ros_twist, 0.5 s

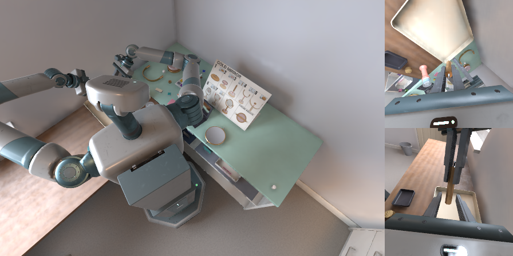R 589 0 231, -13 78 -61, 98 20 5, 45. L 578 38 275, 17 -59 -79, 91 -21 35, 18. Base. Camera -281 -31 1110, 38 -24 -89, -53 -84 0

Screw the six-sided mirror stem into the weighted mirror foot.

right_twist: {linear: {x: 0.011, y: -0.059, z: 0.047}, angular: {x: 0.00, y: 0.00, z: 0.00}}
right_gripper: {position: 0.045}
left_twist: {linear: {x: 0.000, y: 0.000, z: 0.000}, angular: {x: 0.00, y: 0.00, z: 0.00}}
left_gripper: {position: 0.007}
cmd_vel: {linear: {x: 0.000, y: 0.000}, angular: {z: 0.000}}
